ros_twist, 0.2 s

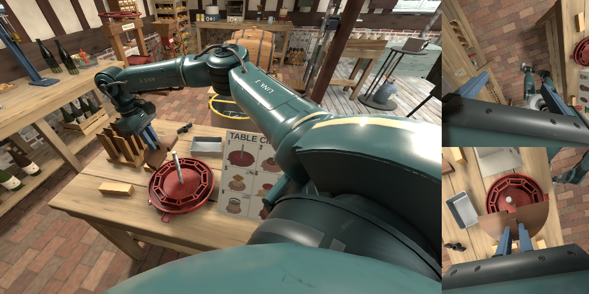R 537 -208 222, -23 -14 -96, -49 87 0, 15. L 334 363 536, 0 0 -100, 0 -100 0, 110. Base. Head -46 43. Camera 87 -59 598, 51 -53 -68, -72 -70 0

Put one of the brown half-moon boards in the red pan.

right_twist: {linear: {x: 0.003, y: 0.010, z: -0.219}, angular: {x: 0.00, y: 0.00, z: 0.07}}
right_gripper: {position: 0.000}
left_twist: {linear: {x: 0.000, y: 0.000, z: 0.000}, angular: {x: 0.00, y: 0.00, z: 0.00}}
left_gripper: {position: 0.110}
cmd_vel: {linear: {x: 0.000, y: 0.000}, angular: {z: 0.00}}
head: {pan: 0.00, tilt: 0.00}
